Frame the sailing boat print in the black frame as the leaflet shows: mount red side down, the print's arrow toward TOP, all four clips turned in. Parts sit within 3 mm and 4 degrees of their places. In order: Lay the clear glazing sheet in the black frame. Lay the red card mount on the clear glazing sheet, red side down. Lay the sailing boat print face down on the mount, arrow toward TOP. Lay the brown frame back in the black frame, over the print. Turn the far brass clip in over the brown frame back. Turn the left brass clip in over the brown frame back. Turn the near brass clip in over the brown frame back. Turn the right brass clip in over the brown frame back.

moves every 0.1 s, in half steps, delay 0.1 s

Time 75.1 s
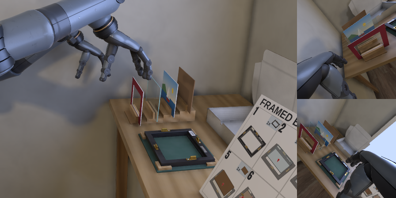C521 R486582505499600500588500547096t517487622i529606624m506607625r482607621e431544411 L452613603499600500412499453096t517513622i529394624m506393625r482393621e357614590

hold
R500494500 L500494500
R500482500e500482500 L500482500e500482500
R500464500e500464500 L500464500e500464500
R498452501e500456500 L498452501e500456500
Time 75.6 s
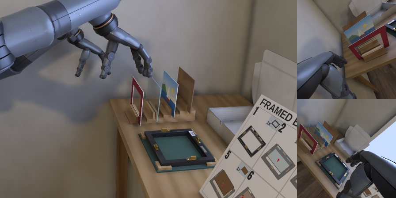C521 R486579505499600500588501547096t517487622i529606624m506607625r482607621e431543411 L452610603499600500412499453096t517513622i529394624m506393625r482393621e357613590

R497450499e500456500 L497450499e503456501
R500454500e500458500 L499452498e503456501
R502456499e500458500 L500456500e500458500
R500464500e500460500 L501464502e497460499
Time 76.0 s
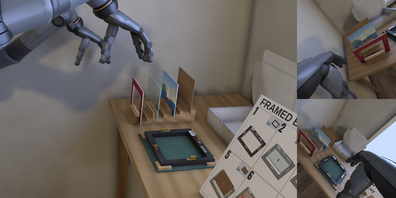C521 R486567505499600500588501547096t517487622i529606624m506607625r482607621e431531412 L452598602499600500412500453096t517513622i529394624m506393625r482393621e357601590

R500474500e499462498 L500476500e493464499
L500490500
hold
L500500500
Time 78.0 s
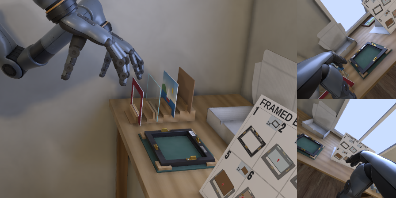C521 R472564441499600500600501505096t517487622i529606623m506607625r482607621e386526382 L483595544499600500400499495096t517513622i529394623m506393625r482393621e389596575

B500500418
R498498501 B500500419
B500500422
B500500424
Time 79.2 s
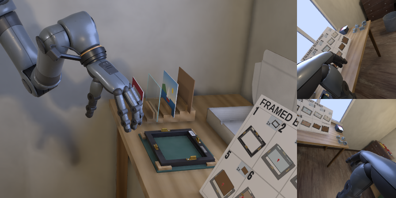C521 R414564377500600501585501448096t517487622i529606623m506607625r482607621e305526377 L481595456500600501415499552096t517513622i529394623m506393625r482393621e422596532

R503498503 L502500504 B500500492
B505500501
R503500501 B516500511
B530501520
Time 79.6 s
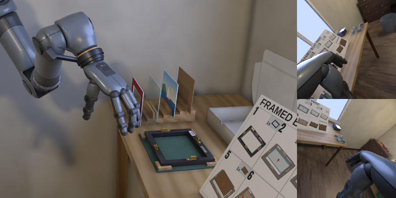C521 R415563376500600500585500448096t517487622i529606623m506607625r482607621e307526375 L482594455500600500415500553096t517513622i529394623m506393625r482393621e424596530

B542501529
R516506496 L512508497 B551502533
B556502535
B557502535
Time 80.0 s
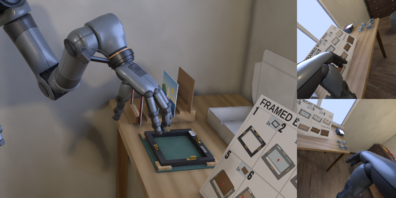C521 R447564373500600501590501456096t517487622i529606623m506607625r482607621e339526362 L506595458500600501410499544096t517513622i529394623m506393625r482393621e439596528

R497498503 B553502532
B545501528
L496498502 B534501520
L494496500 B521500512
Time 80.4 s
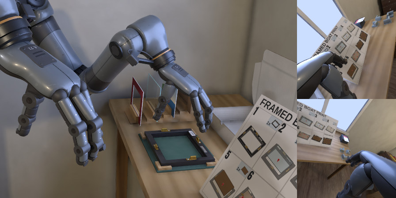C521 R476564373499600501593501464096t517487622i529606623m506607625r482607621e368526353 L527595463499600500407499536096t517513622i529394623m506393625r482393621e454596527

R489496500
hold
R488494503
hold
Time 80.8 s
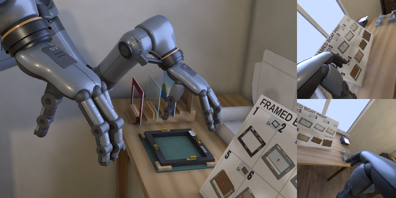C521 R477564373500600500594501465096t517487622i529606623m506607625r482607621e371526352 L528594463500600500406499535096t517513622i529394623m506393625r482393621e456596526

L506504498
hold
hold
hold
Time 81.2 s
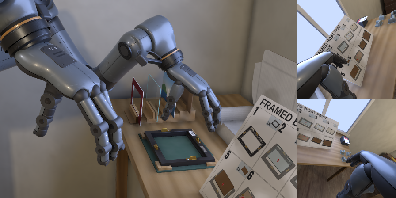C521 R478564373499600500594501465096t517487622i529606623m506607625r482607621e371526352 L529595463499600500406499535096t517513622i529394623m506393625r482393621e456596526

L492500529500496500500t500499500i500501500m500501500r500501500
L490504560500492500500t500494502i499506501m500507500r501507500
L488506587501488502500t500489502i499511501m500512500r501512500
L488506602501484502500t500486501i499514501m500512500r501512500
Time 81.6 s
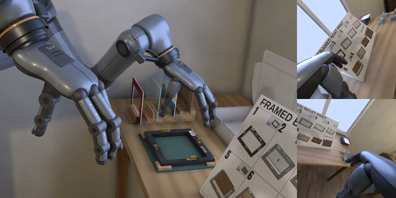C521 R478564373500600501594501465096t517487622i529606623m506607625r482607621e371526352 L526595474499600500405499530091t517507623i528401625m506400625r483400621e451599532

L485506610501484502500t500487500i499512500m500512500r501512500
L482506609501484502500t500491499i499512500m500512500r501512500
L483506606501484502500t500490500i499511500m500512500r501512500
L485506606501484502500t500487500i499512500m500512500r501512500
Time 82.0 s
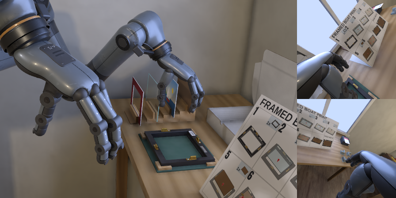C521 R477564373500600501594501465096t517487622i529606623m506607625r482607621e371526352 L523597498498600500402498518060t517493623i527417625m506415625r484415621e442602543

L487506609501484502500t500487500i499511500m500512500r501512500
L486508607502484504500t500490500i500505500m500505500r500505500
L486508607502484504500t500498500i500504500m500505500r500505500
L485506606501484502500t500498500m500503500
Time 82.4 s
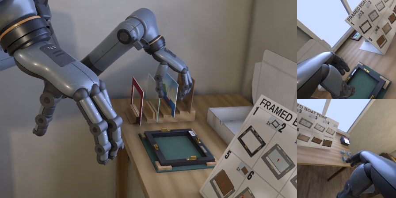C521 R478564373500600501594501465096t517487622i529606623m506607625r482607621e371526352 L520598522496600500400496506038t517480624i526426625m506425625r485425621e432603551

L484504608501484502500i500503500m500501500
L484506608501482502500t500492498i500506499m500503499
L485506606501484502500t500499500i500501500m500501500
L486506607501484502500i500498500
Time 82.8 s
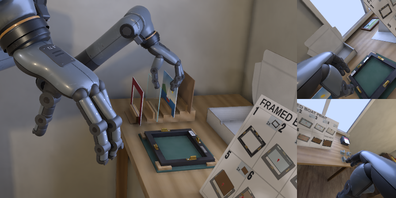C521 R477564373500600501594501465096t517487622i529606623m506607625r482607621e371526352 L517599545495600499400495494030t517476623i526431624m506428624r485428621e424602556

L484506608501484502500
L483508606501484502500t500501500
L486506603501484502500
L488506596501484502500
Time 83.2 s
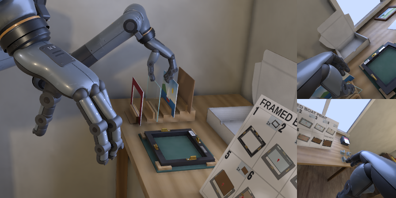C521 R477564373500600501594501465096t517487622i529606623m506607625r482607621e371526352 L514601566494600498402494483034t517479623i526428625m506428625r485428621e420601559

L488504576501488502500
L492504553502492499500
L496502528502496499500
hold
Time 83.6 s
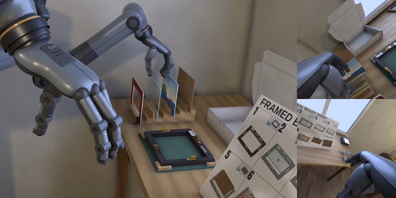C521 R478564373500600500594501465096t517487622i529606623m506607625r482607621e371526352 L512602581494600498403493475034t517479623i526428625m506428625r485428621e418600563

hold
hold
hold
hold
L502518499t500495500i500505500m500505500r500505500
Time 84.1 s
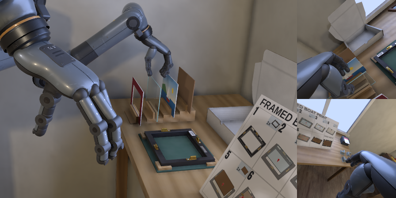C521 R478564373500600500594501465096t517487622i529606623m506607625r482607621e371526352 L512602581493600498403493475034t517479623i526428625m506428625r485428621e418600563

L504538498
L503542501i500505500m500505500r500505500
L501536502t500496500i500505500m500505500r500505500
L500532500i500505500m500505500r500505500
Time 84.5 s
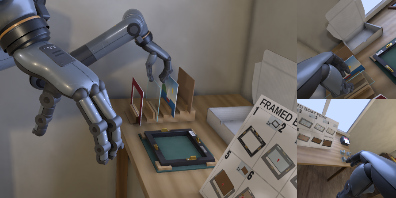C521 R478564373500600500594501465096t517487622i529606623m506607625r482607621e371526352 L512609581493600498403493475024t517474623i525433625m506433625r486433621e415601561

L500526500t500497500i500505500m500505500r500505500
L500516500t500497500i500505500m500505500r500505500
Lt500496500i500505500m500505500r500505500
Lt500496500i499505500m500505500r500505500
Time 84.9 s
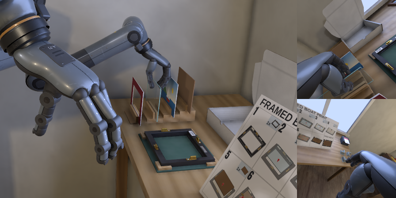C521 R477564373500600500594501465096t517487622i529606623m506607625r482607621e371526352 L512613581493600498403493475016t517471623i525438625m506439625r486438621e414601560

Lt500496500i499506500m500505500r500506500
Lt500496500i499506500m500505500r500506500
Lt500496500i499506500m500505500r500505500
Lt500496500
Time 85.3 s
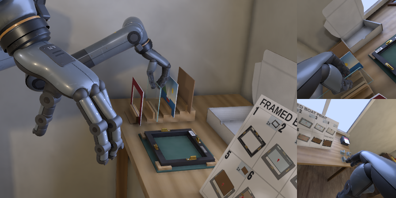C521 R477564373500600500594501465096t517487622i529606623m506607625r482607621e371526352 L512613581493600498403493475003t517466623i524446625m506446625r487446621e414601560

Lt500496500
Lt500496499i500504499m500502499r500505500
Lt501489496i499508497m500504498
Lt502483493i499511495m500506497r500504498
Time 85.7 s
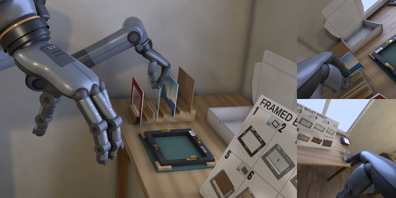C521 R477564373500600500594501465096t517487622i529606623m506607625r482607621e371526352 L512613581493600498403493475000t517464624i524449625m506448625r487449622e414601560

Lt502481492i499511495r500505498
Lt502480492i499511495m500505497
Li499511496r500504498
L497494499m500505498r500504498
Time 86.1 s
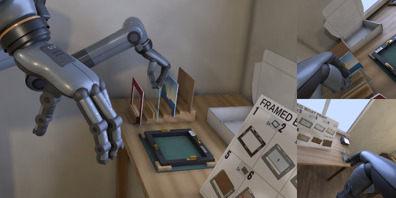C521 R478564373500600500594501465096t517487622i529606623m506607625r482607621e371526352 L512613581493600498403493476000t517463623i524450625m506450624r487450622e414601560

L500472500
L502448495
L511448463
L518462428
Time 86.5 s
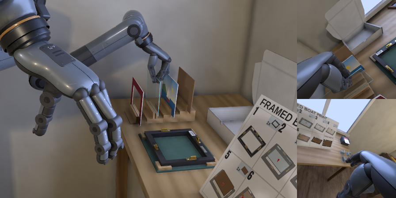C521 R477563373500600500594501465096t517487622i529606623m506607625r482607621e371526352 L513605578494600498403494476000t517463623i524450625m506450624r487451621e417601561

L524480406499502503500
L527494398500504504500
L529504397499506507500
L532506398496510510500
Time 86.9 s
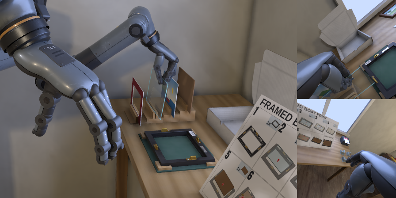C521 R477564373500600500594501465096t517487622i529606623m506607625r482607621e371526352 L518603559492600498403491477000t517463623i524450625m506450624r487451621e423602558

L533506400495514513500
L534508399493516516500
L534508398495518519500
L534508399495518519500
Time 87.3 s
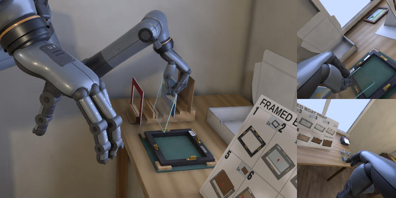C521 R478564373500600500594500465096t517487622i529606623m506607625r482607621e371526352 L525605534478598496403478490000t517463623i524450625m506450624r487451621e439601550

L534510404496518517500
L529514412496516517500
L519522440498510512500
L511530469498506505500
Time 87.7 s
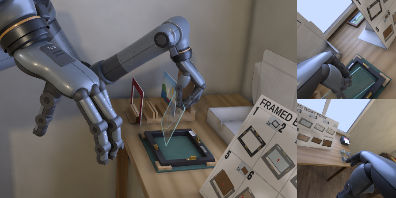C521 R478564373500600500594501465096t517487622i529606623m506607625r482607621e371526352 L531608516466594498406466501000t517463623i524450625m506450624r487451621e451598542

L504522490
Lt503480493m500504498
hold
hold
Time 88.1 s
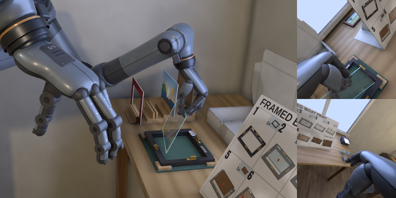C521 R477563373500600500594501465096t517487622i529606623m506607625r482607621e371526352 L532611515466594497406466502000t517463623i524450625m506450624r487451621e450598542

L500506500502498499500
L502512499502496499500
L502512499500494500500
L502512499
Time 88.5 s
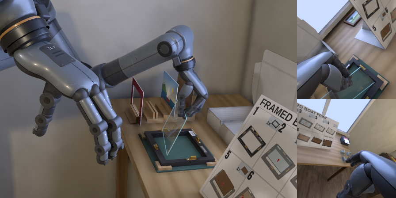C521 R478564373500600500594501465096t517487622i529606623m506607625r482607621e371526352 L532613514466594497406466500000t517463623i524450625m506450624r487451621e450598542

L500514500500498500500
L500518500
L498518501500496500500
L496514502500494500500
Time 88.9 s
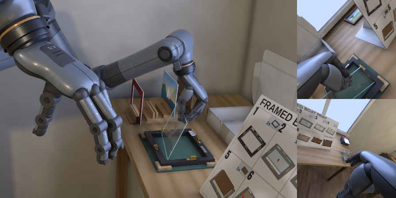C521 R478564373500600500594501465096t517487622i529606623m506607625r482607621e371526352 L532617514466594496406466498000t517463623i524450625m506450624r487451621e448599541

L491508504500488500500
L487502505500480500500
L487500505500480500500e488506503
L489500505500482500500
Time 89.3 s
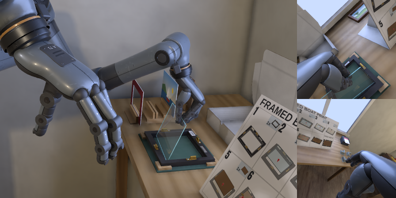C521 R478564373500600500594501465096t517487622i529606623m506607625r482607621e371526352 L530618515467594492407466487000t517463623i524450625m506450624r487451621e445601541

L493500505
hold
hold
hold
L504506498502498499500t502490497i500505498m500502499r500502499
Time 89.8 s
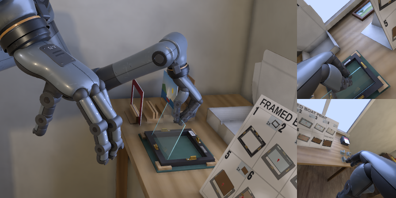C521 R478564373500600500594501465096t517487622i529606623m506607625r482607621e371526352 L529618516467594490408466483000t517463623i524450625m506450624r487451621e444601541

L509514501505496496500t501500500i500499500m500501500r500501500
L512524502504496494500t500501500m500499500r500499500
L513534501503496492500t500502500i500499501m500498500r500498500
L513540501505494491500t500501500i500498501m500497500r500497500
